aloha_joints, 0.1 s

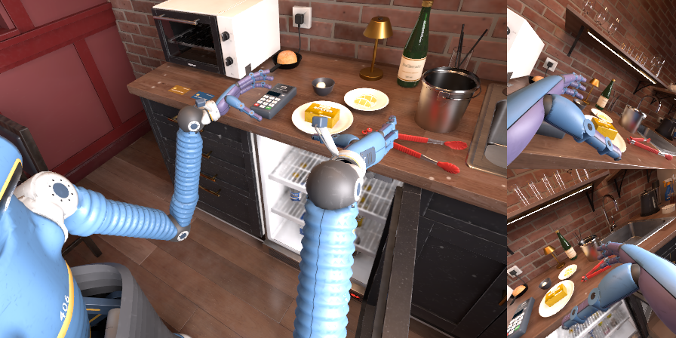R joints 81 12 -35 101 48 -65 88, 826 140 1098, 7 94 -34, 100 -5 5, 116, tips 15 -27 139, 26 143 127, 5 133 141, -11 112 137. L joints 40 20 23 134 21 -64 70, 700 456 1028, 90 -43 -9, -43 -82 -38, 116, tips 15 27 139, 25 -143 127, 5 -133 141, -11 -112 137. Torso joints 152. Camera 551 -397 1533, 8 73 -67, 98 -19 -9
[0.698, 0.341, 0.405, 2.343, 0.371, -1.126, 1.214, 1.00, 0.015, 0.027, 0.139, 0.025, -0.143, 0.127, 0.005, -0.133, 0.141, -0.011, -0.112, 0.137, 1.422, 0.215, -0.608, 1.758, 0.832, -1.142, 1.534, 1.00, 0.015, -0.027, 0.139, 0.026, 0.143, 0.127, 0.005, 0.133, 0.141, -0.011, 0.112, 0.137, 0.152]

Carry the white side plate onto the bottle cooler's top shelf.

[0.751, 0.369, 0.351, 2.319, 0.317, -1.273, 1.238, 1.00, 0.015, 0.027, 0.139, 0.025, -0.143, 0.128, 0.005, -0.133, 0.141, -0.011, -0.111, 0.137, 1.472, 0.210, -0.714, 1.633, 0.971, -1.011, 1.394, 1.00, 0.015, -0.027, 0.139, 0.025, 0.142, 0.127, 0.005, 0.132, 0.141, -0.011, 0.111, 0.137, 0.152]
